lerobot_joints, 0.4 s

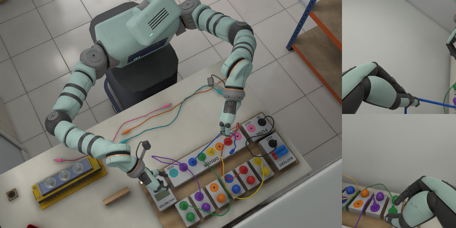R joints 111 76 -63 82 115 -67 76, 715 -218 1020, 11 62 -78, 98 -17 0, 10, tips 13 23 105, 13 55 105, 6 36 63. L joints 135 42 -60 55 107 -70 22, 717 -11 1180, 43 -20 -88, -62 65 -44, 2, tips 24 -20 107, 16 -31 101, 5 -38 52. Torso joints 83. Base. Camera 945 -319 2180, -34 19 -92, 50 86 -1
{"right_j1.pos": 110.7, "right_j2.pos": 75.8, "right_j3.pos": -63.0, "right_j4.pos": 81.9, "right_j5.pos": 114.6, "right_j6.pos": -66.6, "right_j7.pos": 76.4, "right_grip.pos": 13, "right_thumb_x.pos": 13.0, "right_thumb_y.pos": 22.8, "right_thumb_z.pos": 104.7, "right_index_x.pos": 12.9, "right_index_y.pos": 55.2, "right_index_z.pos": 105.0, "right_middle_x.pos": 5.5, "right_middle_y.pos": 36.5, "right_middle_z.pos": 62.5, "left_j1.pos": 134.6, "left_j2.pos": 41.8, "left_j3.pos": -60.2, "left_j4.pos": 55.2, "left_j5.pos": 106.9, "left_j6.pos": -70.4, "left_j7.pos": 22.4, "left_grip.pos": 3, "left_thumb_x.pos": 23.5, "left_thumb_y.pos": -19.8, "left_thumb_z.pos": 107.1, "left_index_x.pos": 16.3, "left_index_y.pos": -30.7, "left_index_z.pos": 100.6, "left_middle_x.pos": 5.1, "left_middle_y.pos": -38.1, "left_middle_z.pos": 52.4, "t1.pos": 83.4, "forward.pos": 0.0, "left.pos": 0.0, "turn_left.pos": 0.0}

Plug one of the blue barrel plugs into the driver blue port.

{"right_j1.pos": 110.0, "right_j2.pos": 75.2, "right_j3.pos": -63.1, "right_j4.pos": 80.8, "right_j5.pos": 114.7, "right_j6.pos": -66.1, "right_j7.pos": 75.4, "right_grip.pos": 13, "right_thumb_x.pos": 13.0, "right_thumb_y.pos": 22.9, "right_thumb_z.pos": 105.0, "right_index_x.pos": 12.8, "right_index_y.pos": 55.6, "right_index_z.pos": 105.0, "right_middle_x.pos": 5.5, "right_middle_y.pos": 36.4, "right_middle_z.pos": 62.8, "left_j1.pos": 136.2, "left_j2.pos": 40.4, "left_j3.pos": -59.3, "left_j4.pos": 50.8, "left_j5.pos": 108.4, "left_j6.pos": -72.4, "left_j7.pos": 20.6, "left_grip.pos": 1, "left_thumb_x.pos": 14.5, "left_thumb_y.pos": -49.3, "left_thumb_z.pos": 99.5, "left_index_x.pos": 16.8, "left_index_y.pos": -28.0, "left_index_z.pos": 99.2, "left_middle_x.pos": 5.1, "left_middle_y.pos": -37.7, "left_middle_z.pos": 52.7, "t1.pos": 84.4, "forward.pos": -0.1, "left.pos": 0.4, "turn_left.pos": 0.1}
